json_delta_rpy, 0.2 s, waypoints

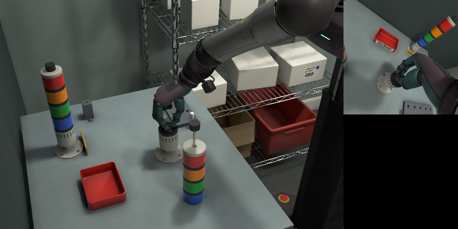R 499 -67 125, 0 0 -100, 98 -20 0, 4, tips 15 36 124, 24 56 126, 7 55 125, -10 41 59, -22 41 53. Base. Camera 803 772 833, -28 -75 -60, -93 36 -2

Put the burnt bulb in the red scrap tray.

{"arm": {"position": {"x": -0.7, "y": -0.5, "z": 10.5}, "grip": 0.00, "thumb": {"thumb_x": 1.6, "thumb_y": 8.8, "thumb_z": -2.8}, "index": {"index_x": -1.9, "index_y": -6.1, "index_z": -2.0}, "middle": {"middle_x": -0.3, "middle_y": -3.8, "middle_z": -1.8}, "ring": {"ring_x": 0.0, "ring_y": 0.6, "ring_z": -2.2}, "little": {"little_x": 0.1, "little_y": 0.9, "little_z": -1.3}}}
